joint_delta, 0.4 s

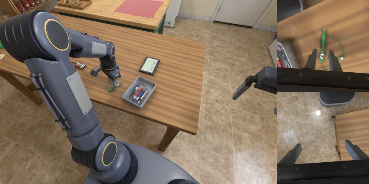R joints -11 8 7 89 -20 90 19, 403 -207 262, 0 0 -100, 0 100 0, 110. L joints 8 18 -16 105 -17 51 -33, 400 377 48, 0 0 -100, 34 94 0, 28. Torso joints 420. Camera 37 33 624, 52 26 -81, 45 -89 0

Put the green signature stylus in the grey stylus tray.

R500499500500500500500500 L514545499509503443502500
